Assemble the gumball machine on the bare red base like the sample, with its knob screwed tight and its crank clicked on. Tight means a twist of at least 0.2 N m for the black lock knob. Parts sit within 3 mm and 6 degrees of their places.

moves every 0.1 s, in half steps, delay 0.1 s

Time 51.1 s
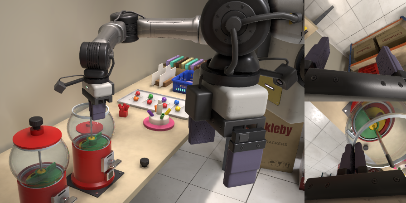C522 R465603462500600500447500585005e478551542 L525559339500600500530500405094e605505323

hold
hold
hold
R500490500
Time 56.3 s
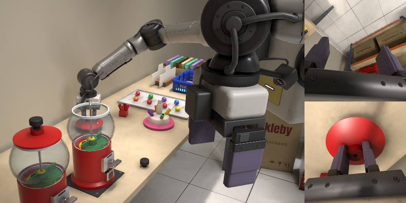C522 R440649561500600500400500497029e507562588 L525559339500600500530500405094e605505323

R515410432
R518412418
R517412414e491468496
R517412414
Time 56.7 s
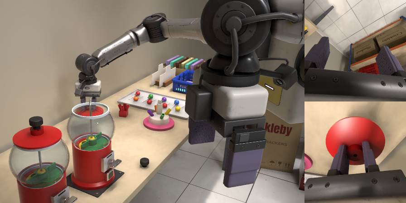C522 R443630547500600500400500497029e507556589 L525559339500600500530500405094e605505323

R517412414
R517414414
R517414414
R517414414
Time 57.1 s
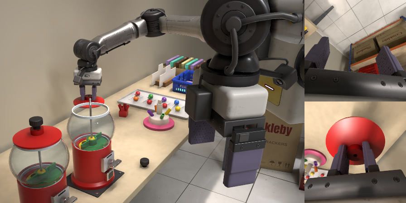C522 R447612529500600500400500497029e503551585 L525559339500600500530500405094e605505323

R517414417
R517414417
R517414414
R520424407e459464445
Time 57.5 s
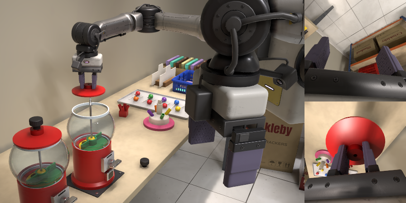C522 R450595512500600500400500497029e496546578 L525559339500600500530500405094e605505323

R522436399
R522454390
R522472388
R523490389
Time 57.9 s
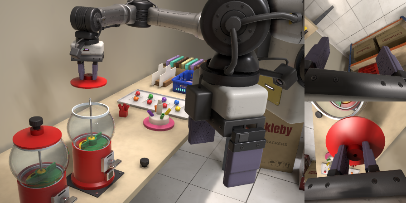C522 R454583491500600500400500497029e486541563 L525559339500600500530500405094e605505323

R522502402
R515518437
R506528472
R501522494
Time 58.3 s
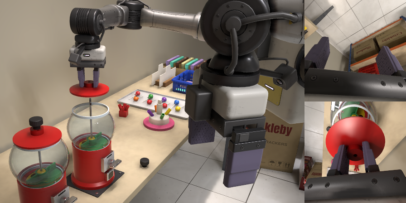C522 R458584473500600500400500497029e481542552 L525559339500600500530500405094e605505323

R500510500
hold
hold
hold
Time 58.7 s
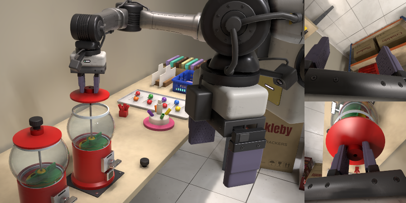C522 R458587473500600500400500497029e481543552 L525559339500600500530500405094e605505323

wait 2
R500506500
R501514497
R502522499
R502526499
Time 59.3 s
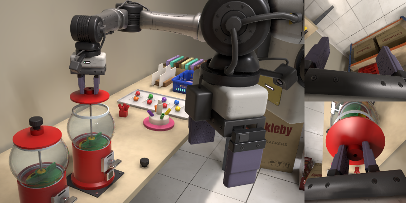C522 R458588473500600500400500497029e481544551 L525559339500600500530500405094e605505323

R500532500
R500536500
R500532500
R500522500e499502503
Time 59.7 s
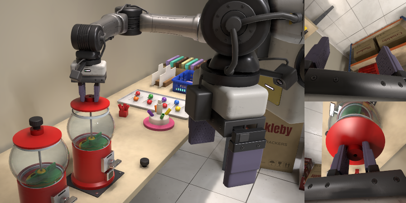C522 R458595473500600500400500497029e481548551 L525559339500600500530500405094e605505323

hold
hold
R500500500
hold
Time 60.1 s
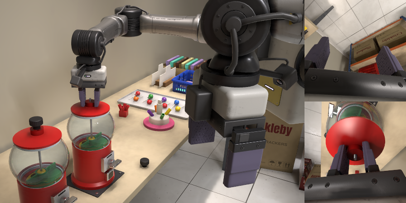C522 R458597473500600500400500497029e481547551 L525559339500600500530500405094e605505323

hold
hold
hold
hold
R500502500
hold
hold
R500500500
hold
hold
hold
R500500500500500500523
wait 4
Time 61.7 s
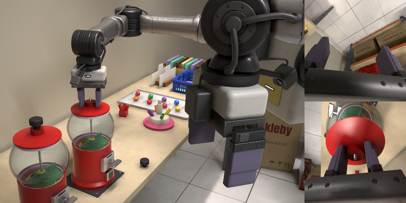C522 R458597473500600500400500497045e481547551 L525559339500600500530500405094e605505323

hold
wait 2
R500494500
R501478502
R510460505498496501504
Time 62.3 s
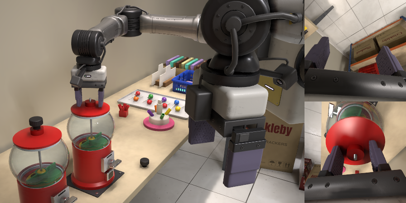C522 R458596473500600500400500497052e481546552 L525559339500600500530500405094e605505323

R527452514500486500500
R554458526500476500500
R580472538500466500500
R594492545500460500500
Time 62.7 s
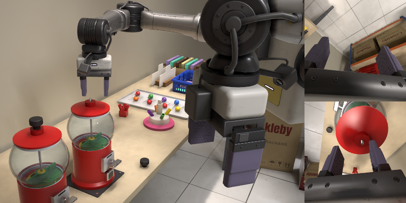C522 R466588477500600499401499485056e484543558 L525559339500600500530500405094e605505323

R597520546502458499500
R586552541502462499500e523522545
R566582530499470498500e520534532
R546602521499476498500e514544522
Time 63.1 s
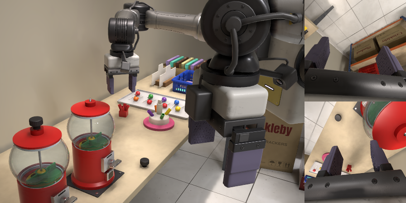C522 R484594485499600500409499459056e489547568 L525559339500600500530500405094e605505323

R534610517502482499500
R529612513500484500500
R529614513500484500500
R530612514500484500500
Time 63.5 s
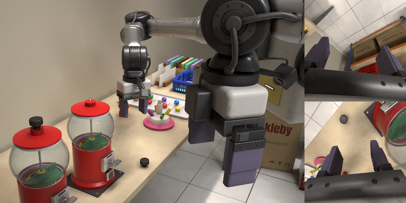C522 R491616488500600499415500447056e491558569 L525559339500600500530500405094e605505323

R528612515500484500500e509550499
R526608512500484500500
R523600511500484500500
R522584510500488500500
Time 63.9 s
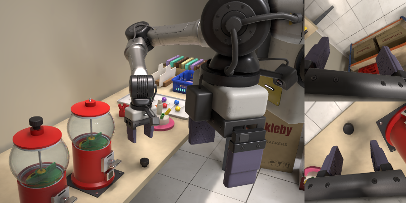C522 R497639491500600500422500437056e493569569 L525559339500600500530500405094e605505323

R517562508500492500500
R510538505500494500500
R502516503
R500504500
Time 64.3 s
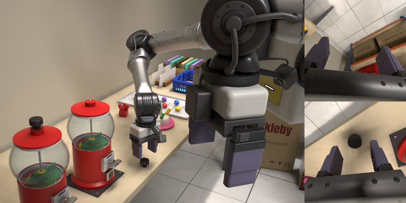C522 R500651493500600500426500433056e494574568 L525559339500600500530500405094e605505323

hold
hold
R500516500
R502534499498502501500
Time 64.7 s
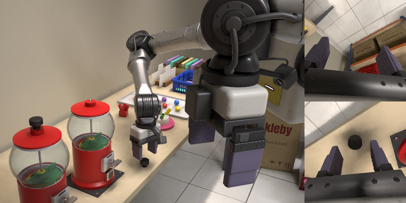C522 R500652493500600500426500433056e494574568 L525559339500600500530500405094e605505323

R502542499
R500538500500502500468
R498528501
R500518500
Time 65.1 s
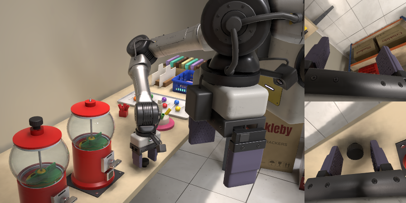C522 R500660493500600500425500434056e494578566 L525559339500600500530500405094e605505323

hold
hold
R500500500
hold
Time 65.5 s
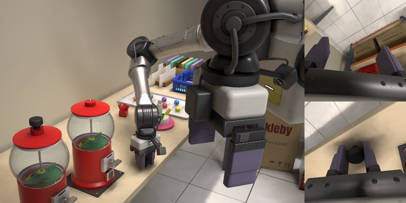C522 R500661493500600500425500434030e495579566 L525559339500600500530500405094e605505323

hold
hold
R500480500e495484503
R498458501500498500500
R494432499500494500500
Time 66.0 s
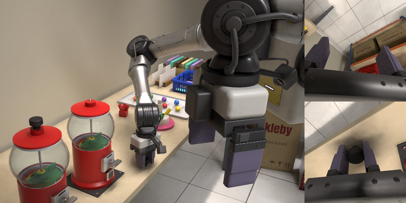C522 R500657492500600499425499433030e494576567 L525559339500600500530500405094e605505323

R491416496500490500500
R483400492500482500500
R477392489500472500500
R471384487500464500500e486432504
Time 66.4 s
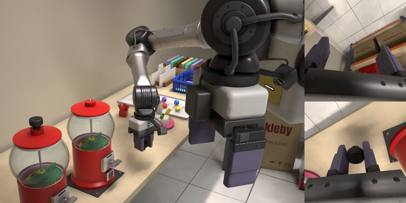C522 R497637491500600499434499425030e492566569 L525559339500600500530500405094e605505323

R470384486502462499500e485430498
R470384486502462499500e487432494
R470386486500460500500e491436494
R467386485500458500500e492436495
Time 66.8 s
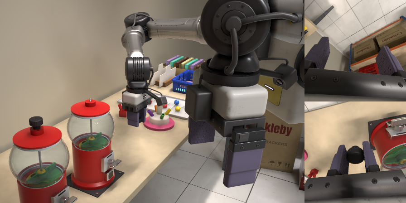C522 R491613488500600500458500409030e490552569 L525559339500600500530500405094e605505323

R462388481500456500500
R449398475500444500500
R435414467500430500500
R421438464500420500500
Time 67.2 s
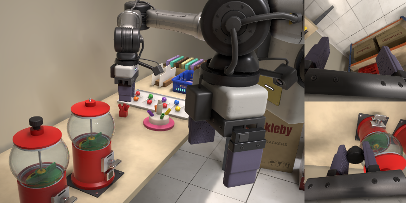C522 R481592484500600499496499400030e488542565 L525559339500600500530500405094e605505323

R416462460500416500500
R415486458500416500500e477492451
R420502462501422502500
R437510471501440502500
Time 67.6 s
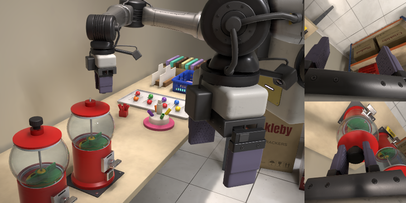C522 R464587476501600500551499414030e483540555 L525559339500600500530500405094e605505323

R458508481501460502500
R480506491498480501500
R493504497498492501500
hold
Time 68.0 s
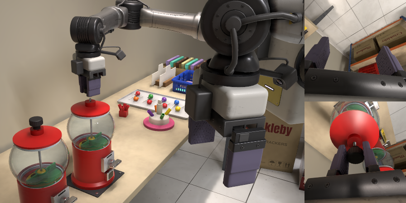C522 R458588473501600500567499425030e481541551 L525559339500600500530500405094e605505323

hold
hold
R501502502
R502504503
R502508503
